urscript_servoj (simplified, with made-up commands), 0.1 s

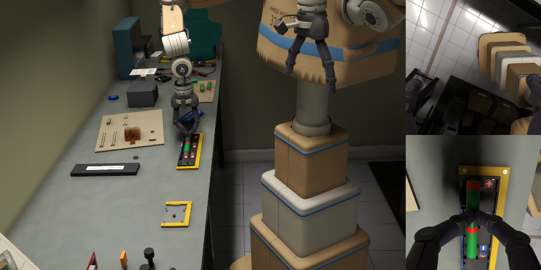R joints 86 24 -119 97 -60 -8 12, 357 -216 45, 0 0 -100, -86 50 0, 0, tips 0 -7 147, 0 8 147. L joints 156 47 -121 135 -75 43 -99, 260 305 374, 0 0 -100, 0 -100 0, 126, tips 0 75 146, 0 -74 147. Torso joints 626. Base. Camera 853 1050 730, -35 -81 -46, -90 43 -8
right: servoj([1.4952, 0.4229, -2.0740, 1.6957, -1.0458, -0.1396, 0.2100])
right: rq_move(255)
right: set_thumb([0.000, -0.007, 0.147])
right: set_index([0.000, 0.008, 0.147])
left: servoj([2.7143, 0.8245, -2.1137, 2.3533, -1.3166, 0.7573, -1.7246])
left: rq_move(0)
left: set_thumb([0.000, 0.075, 0.146])
left: set_index([0.000, -0.074, 0.147])
set_torso([0.626])
set_base([0.000, 0.000, 0.0000])

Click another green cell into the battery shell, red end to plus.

right: servoj([1.4664, 0.4147, -2.0828, 1.6689, -1.0251, -0.1559, 0.1939])
right: set_thumb([0.000, 0.001, 0.144])
right: set_index([0.000, 0.000, 0.144])
left: servoj([2.7137, 0.8237, -2.1140, 2.3520, -1.3166, 0.7572, -1.7254])
set_base([0.000, 0.000, 0.0003])
